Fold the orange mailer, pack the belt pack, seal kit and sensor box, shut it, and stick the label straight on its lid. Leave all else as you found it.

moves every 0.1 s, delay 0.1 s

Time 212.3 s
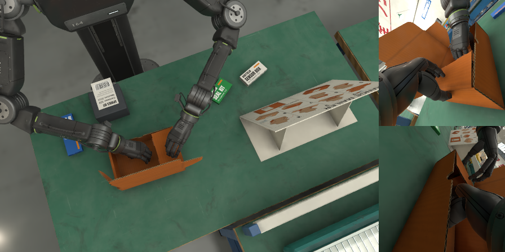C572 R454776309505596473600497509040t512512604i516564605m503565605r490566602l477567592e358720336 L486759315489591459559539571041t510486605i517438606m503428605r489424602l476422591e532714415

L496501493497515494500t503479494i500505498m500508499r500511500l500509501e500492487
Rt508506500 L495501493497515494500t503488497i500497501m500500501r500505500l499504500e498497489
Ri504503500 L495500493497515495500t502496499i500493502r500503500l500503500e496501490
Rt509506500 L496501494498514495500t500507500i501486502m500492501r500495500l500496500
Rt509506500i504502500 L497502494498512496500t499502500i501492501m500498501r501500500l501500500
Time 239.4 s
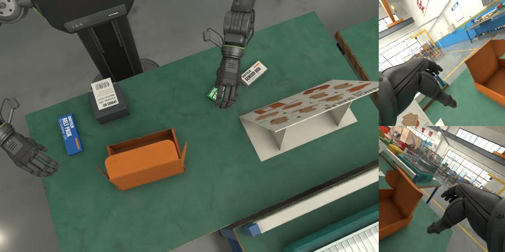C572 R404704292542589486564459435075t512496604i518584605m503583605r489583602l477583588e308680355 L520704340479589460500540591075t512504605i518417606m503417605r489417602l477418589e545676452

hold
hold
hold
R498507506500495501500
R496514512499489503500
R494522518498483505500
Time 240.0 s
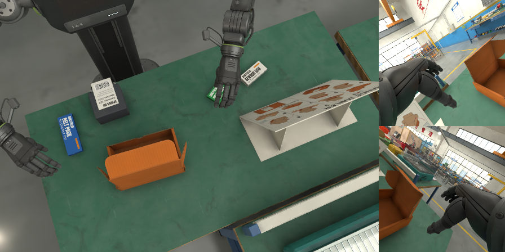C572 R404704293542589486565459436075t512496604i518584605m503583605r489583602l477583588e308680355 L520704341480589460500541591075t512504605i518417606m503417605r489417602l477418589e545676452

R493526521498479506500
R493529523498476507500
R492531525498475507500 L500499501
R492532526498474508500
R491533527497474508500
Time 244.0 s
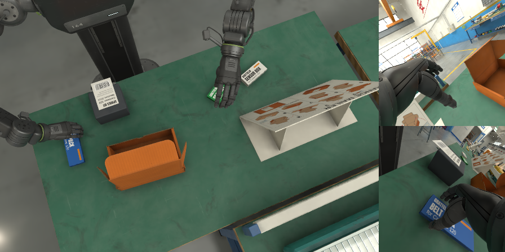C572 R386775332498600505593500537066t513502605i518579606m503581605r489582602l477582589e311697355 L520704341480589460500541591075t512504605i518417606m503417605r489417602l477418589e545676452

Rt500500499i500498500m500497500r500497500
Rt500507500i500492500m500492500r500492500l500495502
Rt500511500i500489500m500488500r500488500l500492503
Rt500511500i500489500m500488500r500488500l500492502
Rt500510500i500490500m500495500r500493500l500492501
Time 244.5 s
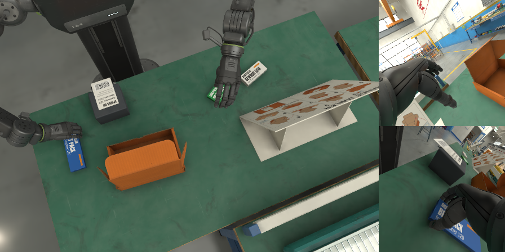C572 R386775332498600504593500537054t513506605i518572606m503572605r489572602l477576591e312697355 L520704341479589460500541591075t512504605i518417606m503417605r489417602l477418589e545676452

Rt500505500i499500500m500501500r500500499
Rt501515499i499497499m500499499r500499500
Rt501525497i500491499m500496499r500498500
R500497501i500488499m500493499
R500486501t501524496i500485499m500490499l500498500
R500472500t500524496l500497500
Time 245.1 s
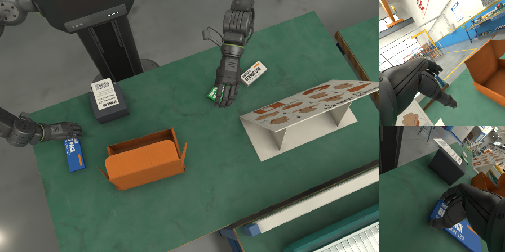C572 R386775332498600504593500537051t513508605i518572605m503571605r489571602l477569592e312697355 L520704341479589460500541591075t512504605i518417606m503417605r489417602l477418589e545676452

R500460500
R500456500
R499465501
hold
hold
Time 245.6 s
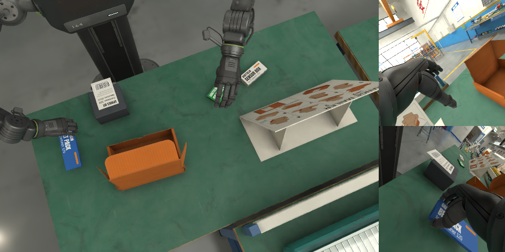C572 R386763332498600504593500536050t513508605i518571605m503570606r489570602l477566592e309690356 L520704341479589460500541591075t512504605i518417606m503417605r489417602l477418589e545676452

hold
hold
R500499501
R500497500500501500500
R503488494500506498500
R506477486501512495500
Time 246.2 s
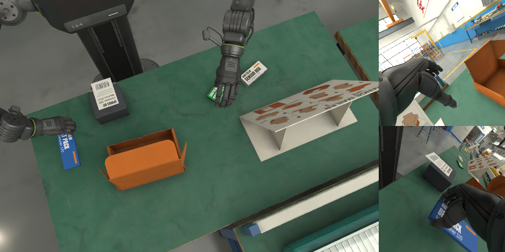C572 R386760332498600504593500536050t513508605i518571605m503570606r489570602l477566592e309689356 L520704341479589460500541591075t512504605i518417606m503417605r489417602l477418589e545676452

R509467479501518492500
R511461475501521491500t499525495
R512459473501523490500
R512458472501524490500
R512457472501524490500
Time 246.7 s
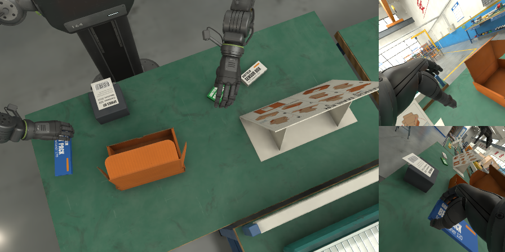C572 R390749324508600505598491516050t512508605i518571605m503570606r489570602l477566592e307684357 L520704341479589460500541591075t512504605i518417606m503417605r489417602l477418589e545676452

R512457472501524490500
R512457472501523490500
R512457471501523490500
R512457471501523489500
R512457471501524489500
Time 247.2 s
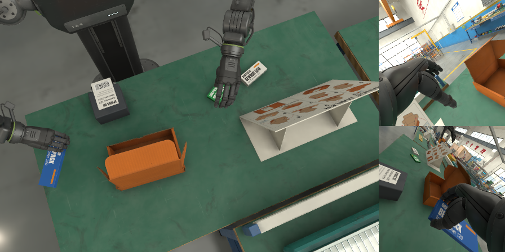C572 R394734314520598503597480487050t512508604i518571605m503570606r489570602l477566592e306680358 L520704341480589460500541591075t512504605i518417606m503417605r489417602l477418589e545676452

R512457471501524489500
R512457471501524489500
R512457470501523489500
R512458470501523489500
R511460472501522490500
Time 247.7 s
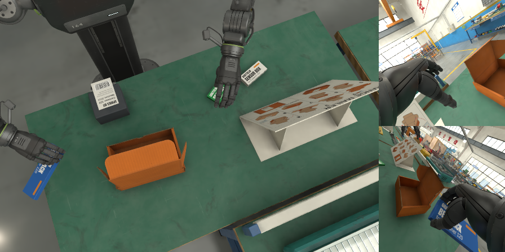C572 R400718302534594496585468457050t512508604i518571605m503570606r489570602l477566592e306679357 L520704341480589460500541591075t512504605i518417606m503417605r489417602l477418589e545676452

R510465476501519491500
R507475484500514493500
hold
hold
hold
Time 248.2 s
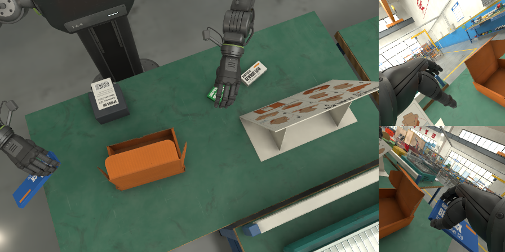C572 R404704292543590488566460437050t512508604i518571605m503570606r489570602l477566592e309681354 L520704340480589460500540591075t512504605i518417606m503417605r489417602l477418589e545675452

hold
R499499501
B499501500
B493505502
B481514505
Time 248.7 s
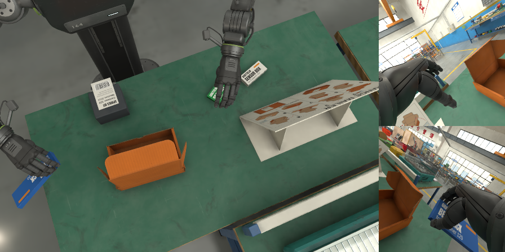C572 R404704292543589487565459436050t512508604i518571605m503570606r489570602l477566592e309681354 L520704341480590460500540591075t512504605i518417606m503417605r489417602l477418589e545675452

B468523508
B459529509
B455532510
B457531510
L499501497 B465525509
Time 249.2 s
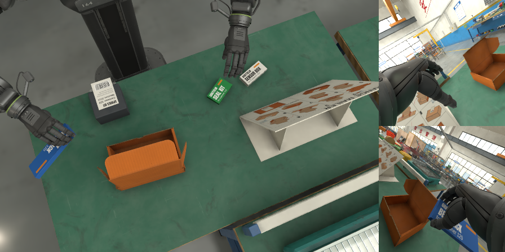C572 R414703315544589488567459438050t512508604i518571605m503570606r489570602l477566592e315681371 L528703368481589459497541591075t512504605i518417606m503417605r489417602l477418589e549675477

B478516506
B491506502
hold
hold
hold
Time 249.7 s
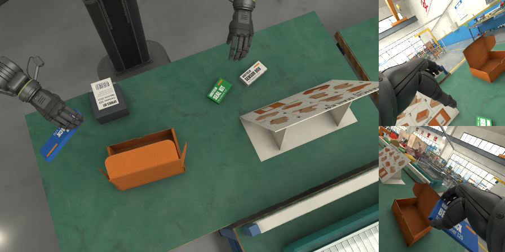C572 R418704323544589489568459439050t512508604i518571605m503570606r489570602l477566592e319681382 L531704378481589459496540591075t512504605i518417606m503417605r489417602l477418589e552676490

hold
hold
hold
Rt501525496m501491498
hold
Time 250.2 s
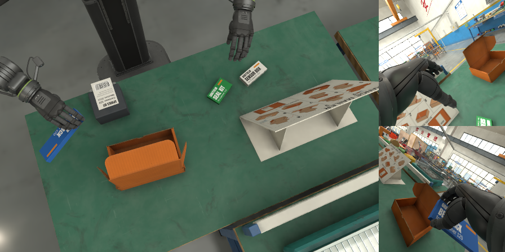C572 R418703324544589489568459439050t512508604i518571605m503570606r489570602l477566592e319681382 L531704378481589459496541591075t512504605i518417606m503417605r489417602l477418589e551675491

hold
hold
R502501502
R511514500500503500500
R523529497501507500500
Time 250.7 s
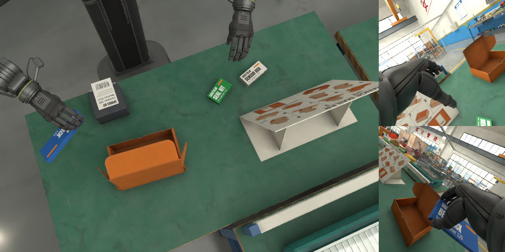C572 R418704324544589489568459439050t512508604i518571605m504570605r489570602l477566592e319681382 L531704378481589459496541591075t512504605i518417606m503417605r489417602l477418589e551675491

R535544494502510501500
R543552493502512502500
R547556491501514504500
R548557490500516507500
R549557488499517510500
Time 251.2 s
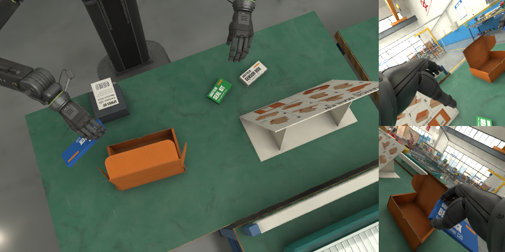C572 R432722320539591486560463429050t512508604i518571605m504570605r489570602l477566592e330696374 L531704378481590459496540591075t512504605i518417606m503417605r489417602l477418589e551676490

R548557486499518512500
R548555485501518513500
R546552484503519513500
R542546484506518511500
R537541484509518509500
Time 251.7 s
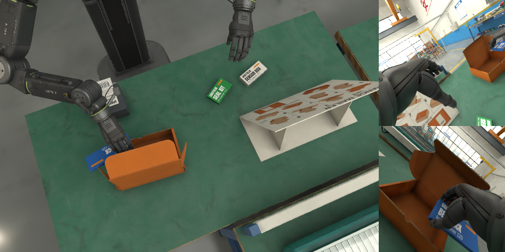C572 R449744314521596481547473416050t512508604i518571605m504570605r489570602l477566592e355717368 L531704378481589459496540591075t512504605i518417606m503417605r489417602l477418589e551675491

R532538484511517508500
R528537484512516507500
R521539485512512506500e549500496
R514541486511507505500
R508541488509504503500
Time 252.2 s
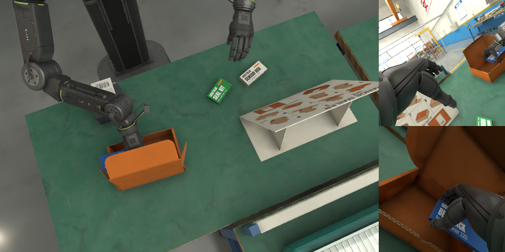C572 R461759308508599492530490405050t512508604i518570606m504570605r489570602l477566592e379722366 L531704378481589459496541591075t512504605i518417606m503417605r489417602l477418589e551675491

R504539490508502502500
R501533493505501501500t501524496i500492499m500490498r501496499
R500526496t500524495i500491498m500485497l499497500
R499517499502500500500t499493501i500505501m500498501r500494500l500499500
Rt498485502
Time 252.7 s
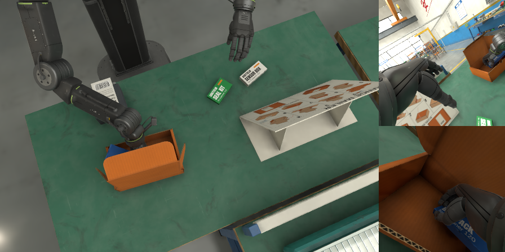C572 R463771305505600500529499404020t514527602i518557604m503561604r490569601l477566592e388722367 L531704378481589459496541591075t512504605i518417606m503417605r489417602l477418589e551675491

Rt498483502r499495501
Rt500494501r499494501
R499500500500500500500t501500500r499493501
Rt501503500r499492501
Rt500502500
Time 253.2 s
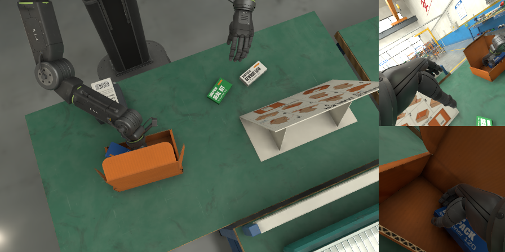C572 R463773305505600500529498404038t513513604i518563605m503563605r490566602l477566592e389722367 L531704378481589459496541591075t512504605i518417606m503417605r489417602l477418589e551675490

R498500501
hold
R498497501t500498500i500503500m500503500r499501501l500502500
R498489501
R497479502500500499500t500497500i500503500m500504500r499503500l500503500
R496467506497500498500t500495500i500505500m500505500r500507499l500503500
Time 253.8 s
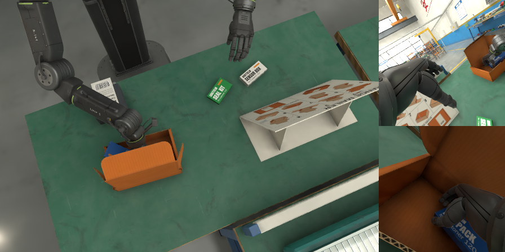C572 R463772305505600500529498404039t513514605i518565605m503565605r489562603l477567592e389722367 L531704378481589459496541591075t512504605i518417606m503417605r489417602l477418589e551675491

R492458511493499497500t500497500i500503500m500503500r501506499l500503500
R485449516489496496500t500493500i500507500m500507500r501509500l500507500
R478445520486492495500t500497500i500503500m500502500r501504500l500503500
R471444522485487494500t500493500i500507500m500506500r500507500l500506499e443492500
R465446523485484494500t500497500i500503500m500503500r500503500l500501500e436487502
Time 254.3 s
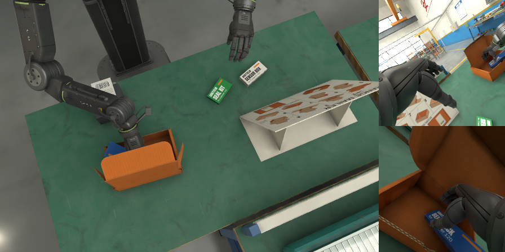C572 R460756308509599490532488406053t512507605i518572606m503572605r490572603l477575592e379722366 L531704378481589459496541591075t512504605i518417606m503417605r489417602l477418589e551675491

R460446522487482493500t500494500i500505500m500506500r500506500l500504499
R456446522490482493500r500503500l500503499
R453445520494482492500t500496500i500504500m500504500r500504500l500504498
R451445518497483492500t500496500i500503500m500503500r500503500l500503499
R450446516500483492500
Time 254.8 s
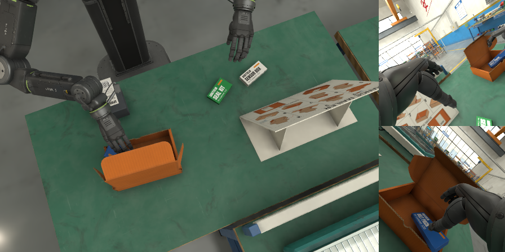C572 R446735315522595478549470418066t512500605i518579606m503579606r490579603l477579590e353715367 L531704378481589459496541591075t512504605i518417606m503417605r489417602l477418589e551675491

R450446516501484491500t500497500i500502500m500502500r500503500l500503499
R450446516501484491500t500499500m500502500l500502499
R451447515501484491500t500499500i500502500m500502500l500502499
R454450514501486492500
R461457511501488493500
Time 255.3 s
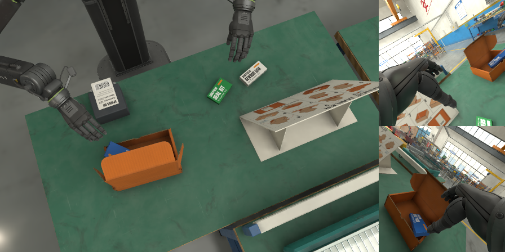C572 R427715321536592484562464430074t512496605i518582606m503582606r489583603l477582589e329696374 L531704378481589459496541591075t512504605i518417606m503417605r489417602l477418589e551675491

R474471507
R486483503
hold
hold
hold
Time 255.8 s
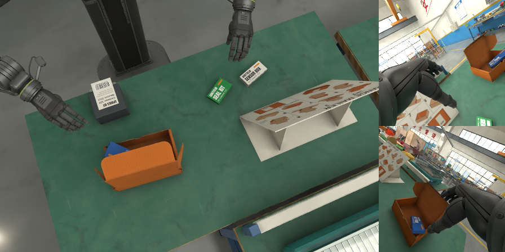C572 R418704324543590489567460437075t512496605i518583606m503583606r489583603l477582589e319683382 L531704378481589459496541591075t512504605i518417606m503417605r489417602l477418589e551675490

hold
B501499500
B508492500
B519481499
B530470498
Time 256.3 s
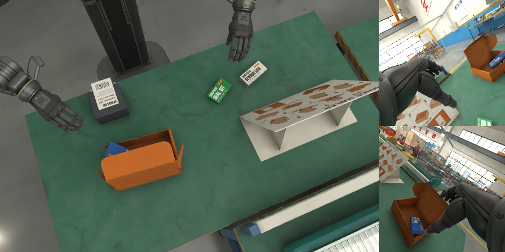C572 R417703323543590488567460437075t512496605i518583606m503583606r489583603l477582589e319682380 L531703377481589459496541591075t512504605i518417606m503417605r489417602l477418589e551675489

B536463497
B539461497
B537463497
B531470498
B520479499
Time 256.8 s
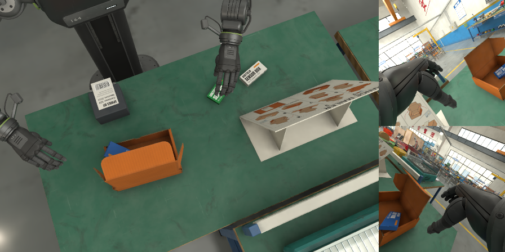C572 R405705295543590489566461436075t512496605i518583606m503583606r489583603l477582589e309683357 L519704348481590460497540592075t512504605i518417606m503417605r489417602l477418589e542675464

B509491500
hold
hold
hold
hold
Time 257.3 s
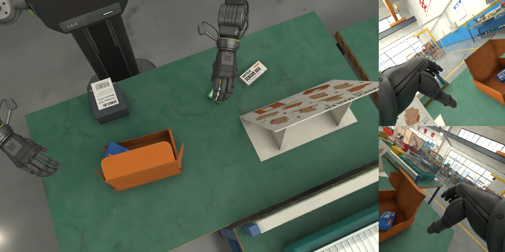C572 R404704293543590488566460436075t512496605i518583606m503583606r489583603l477582589e306682351 L518703345481589459497541591075t512504605i518417606m503417605r489417602l477418589e539675457

hold
hold
hold
hold
hold
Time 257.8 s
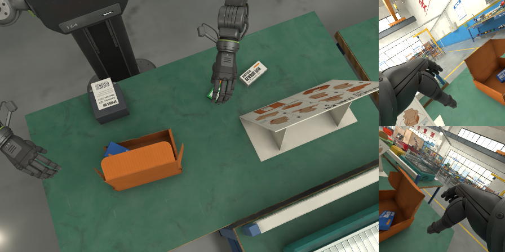C572 R404704291543590489566460436075t512496605i518583606m503583606r489583603l477582589e306682350 L518704344481590460497540591075t512504605i518417606m503417605r489417602l477418589e540675457

hold
hold
hold
hold
L486508497502502501500
L471517493504505502500
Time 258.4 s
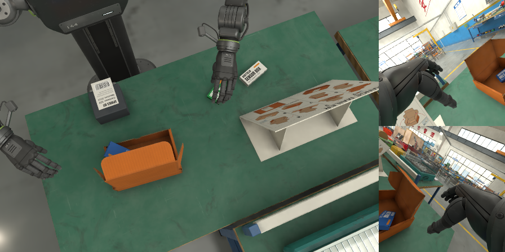C572 R404704292543590488566460436075t512496605i518583606m503583606r489583603l477582589e306682350 L518704344481589460497540591075t512504605i518417606m503417605r489417602l477418589e540675457

L454528488506508504500
L444534485507510505500
L438538483507510505500t500497501i500502501m500501500
L436539483508511506500t500500499i499500500m500500499
L434540483508511506500t500497501i500502500m500501500
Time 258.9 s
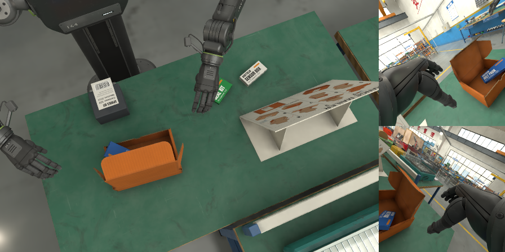C572 R404704292543590488566461436075t512496605i518583606m503583606r489583603l477582589e306682350 L502714340473591468504534594074t512504605i518417606m503417605r489417602l477418589e541680446

L434540483508511506500t500491501i500505500m500503500e494525444
L434540481508511506500t500501499i500499499m500499500e489528442
L435539479509511506500m500499500e484526439
L437538474511511507500
L439537468513511507500i500499500
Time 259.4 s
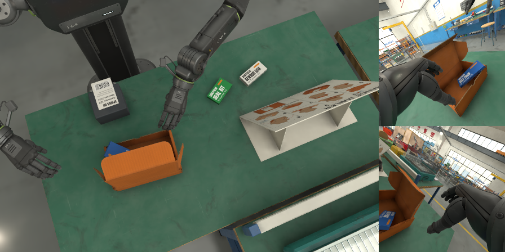C572 R404704292543590488566460436075t512496605i518583606m503583606r489583603l477582589e306682350 L477729332462591483516524596071t512501605i518418605m503418605r489417602l477418589e539690424

L442536461516511508500
L445534457517511509500
L450530456517510509500
L456526460515509508500
L469517473510506506500
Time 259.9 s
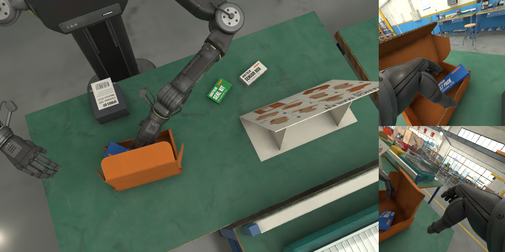C572 R404704291543590488566461436075t512496605i518583606m503583606r489583603l477582589e306682350 L454744318452587509528506596074t512504604i518417605m503418605r489417602l477418589e526699397

hold
L494502495
L499500499
hold
hold
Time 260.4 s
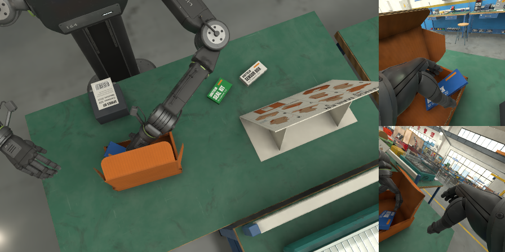C572 R404704292543590488566460436075t512496605i518583606m503583606r489583603l477582589e306682351 L446748311448583519533499594074t512504604i518417605m503418605r489417602l477418589e517702388

L498510495
L497520490i500501500r500501500
L496530487
L496534487t500498500r500502500l500501500
L497534491t500493501i500503500m500502500
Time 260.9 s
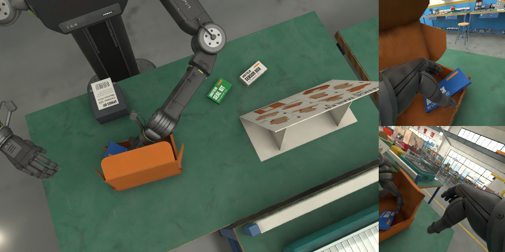C572 R404704292543590488566460436075t512496605i518583606m503583606r489583603l477582589e306682351 L445753309448583519533499594073t512504604i518418605m503418605r489417602l477418589e513705386

L498532496t500499500i500501500e484514496
L500523499l499498499
hold
hold
Lt500497500i500503500m500503500r500503500l499504501
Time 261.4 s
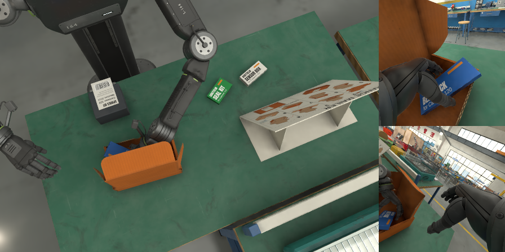C572 R404704291543590488566460436075t512496605i518583606m503583606r489583603l477582589e306682350 L444764306448583519533499594070t512502604i518420605m503419605r489419602l478421590e508710384

Lt500491500i500509500m500508500r500508500l499509501
L500499502t500487500i500512500m500512500r500512500l499511501
Lt500488500i500512500m500512500r500512500l500503500
Lt501499500i500499500m500499500r500505500
Lt501489500i500502500m500498500r500501500
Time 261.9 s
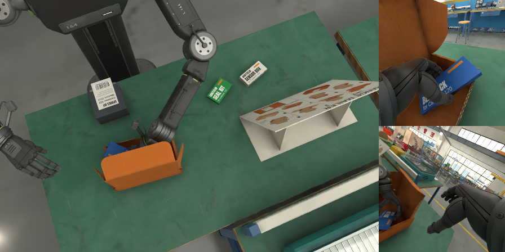C572 R404704291543590489566460436075t512496605i518583606m503583606r489583603l477582589e306682350 L444764306448583519533499594052t512494604i518429605m503429605r489429602l477432592e508710384

Lt501478498i500507499m500501499r500501500
Lt501475496i500511499m500505499
L501499501t500477497i500512499
L503498501499497499500t500476496i500516499m500509499r501504499l500503500
L506497501499494497500
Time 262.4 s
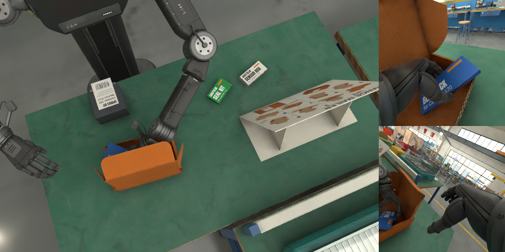C572 R404704292543590489566460436075t512496605i518583606m503583606r489583603l477582589e306682350 L444764306448583519533499594051t513491605i518428605m503428605r489428602l477430592e508710384

L509495501498492496500
L510494501498491496500m500507499r500504500
L510494501498490496500
L511494501498490496500
L510494501497490496500
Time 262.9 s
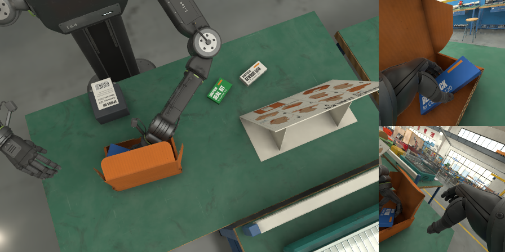C572 R404704292543590489566460436075t512496605i518583606m503583606r489583603l477582589e306682351 L447763306450586513524500597050t513491605i518429605m503429605r489429602l477433592e511707386

L509494501498491497500
L507495501498494498500e506494501
hold
hold
hold
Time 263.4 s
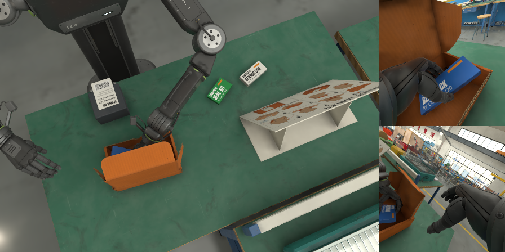C572 R404704292543590489566460436075t512496605i518583606m503583606r489583603l477582589e306682350 L451762305453588505514501599050t513491605i518429605m503429605r489429602l477433592e515705387

Lt499475495
hold
hold
hold
L501499502
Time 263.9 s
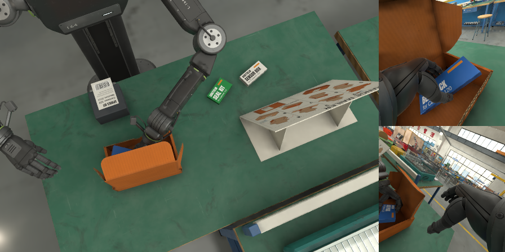C572 R404704291543590489566460436075t512496605i518583606m503583606r489583603l477582589e306682350 L451761305453588505513502599050t512492604i518429605m503429605r489429602l477433592e515704387

hold
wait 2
L502501502500497497500
L504503501500493494500
L506504501501491491500
L507505500501489490500t502475495
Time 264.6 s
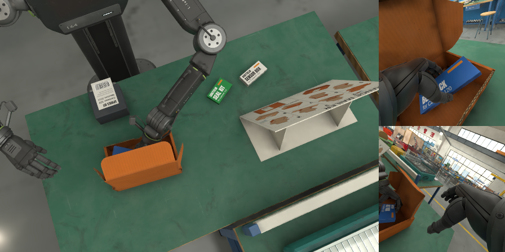C572 R404704291543590489566460436075t512496605i518583606m503583606r489583603l477582589e306682350 L452762305456590504510501600050t511492604i518429605m503429605r489429602l477433592e515704387

L507505500501489489500
L506505500500488489500
L507505500500488489500
L507505500500488489500
L507505500500489489500
